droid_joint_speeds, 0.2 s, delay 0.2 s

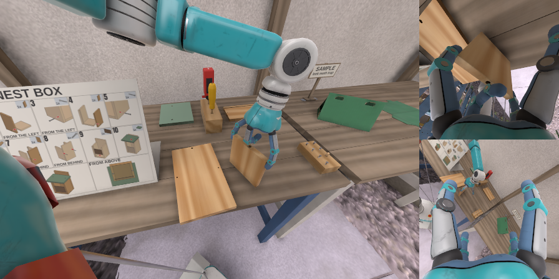R joints 37 66 17 104 -58 92 -110, 398 -326 1435, 27 85 -46, 94 -34 -6, 126, tips 0 -73 123, 72 0 123, 0 72 123, -72 0 123. L joints 64 25 -76 77 79 -87 -138, 422 111 969, -21 8 -97, 91 -36 -23, 67, tips 0 98 105, 63 0 123, 0 17 79, -64 0 124. Torso joints 643. Base. Head 35 42. Camera 144 48 1243, 61 43 -67, 57 -82 0

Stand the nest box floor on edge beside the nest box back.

[0.00, 0.00, 0.00, 0.00, 0.00, 0.00, 0.00, 0.00, 0.000, 0.000, 0.000, 0.000, 0.000, 0.000, 0.000, 0.000, 0.000, 0.000, 0.000, 0.000, -0.03, -0.02, -0.02, -0.03, -0.02, 0.03, -0.02, 0.46, 0.000, 0.000, 0.000, 0.000, 0.000, 0.000, 0.000, 0.000, 0.000, 0.000, 0.000, 0.000, 0.000, 0.000, 0.000, 0.00, 0.00, 0.00]
